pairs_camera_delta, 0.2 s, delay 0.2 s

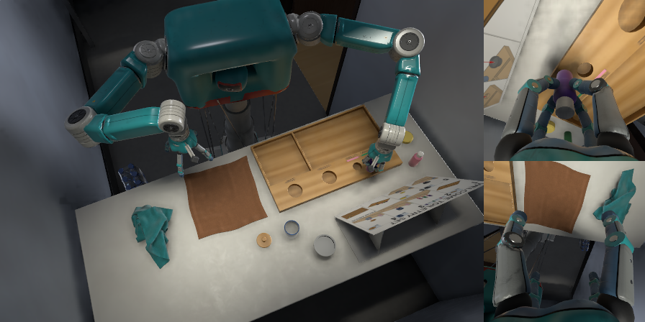R -169 -23 1131, 7 44 89, -97 -19 17, 126, tips 0 -73 123, 72 0 123, 0 72 123, -72 0 123. L 503 7 1357, 6 44 90, -98 20 -3, 26, tips 0 19 123, 18 0 123, 0 -21 123, -22 0 123. Base. Camera 1355, -6 -44 -90

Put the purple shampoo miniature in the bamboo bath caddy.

R: position x=+0 y=+0 z=+0 thumb thumb_x=+0 thumb_y=+0 thumb_z=+0 index index_x=+0 index_y=+0 index_z=+0 middle middle_x=+0 middle_y=+0 middle_z=+0 ring ring_x=+0 ring_y=+0 ring_z=+0 | L: position x=+63 y=-52 z=+22 rotation rx=+0.1 ry=+0.0 rz=+0.0 grip=-15 thumb thumb_x=+0 thumb_y=-19 thumb_z=-11 index index_x=-25 index_y=+0 index_z=-15 middle middle_x=+0 middle_y=+27 middle_z=-15 ring ring_x=+26 ring_y=+0 ring_z=-14 | base forward=+0 left=+0 turn_left=+0.0
